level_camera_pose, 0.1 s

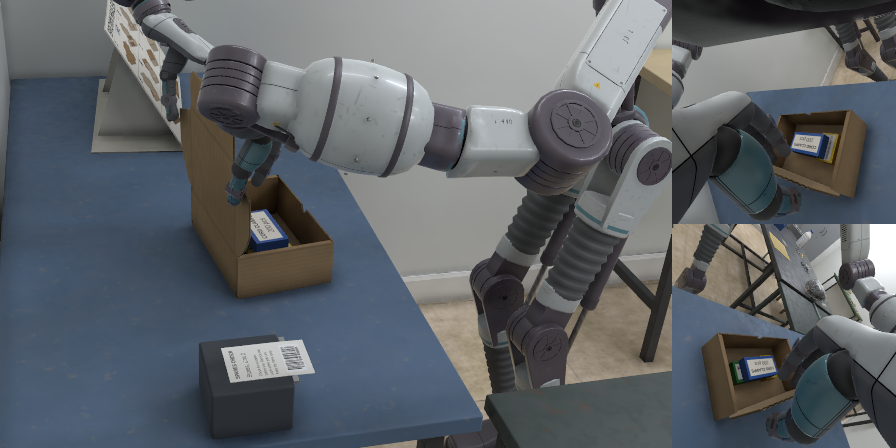R -213 661 1559, -3 95 -30, 92 -9 -37, 45, tips 21 24 154, 30 90 155, 6 89 155. L -97 660 1298, -24 96 17, -35 8 -93, 43, tips 22 -26 153, 30 -89 155, 6 -89 154. Base. Camera 877, 3 49 87, 100 -6 0
R447665640497595470592491463045t500500500i500500500m500500500 L476665574476596517465508407043t500500500i500500500m500500500 B500500500

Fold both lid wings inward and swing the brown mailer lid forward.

R447668640498596470592490462039t500506499i500497499m500498499 L476668575477596517466509406040t500498500i500499500m500500501
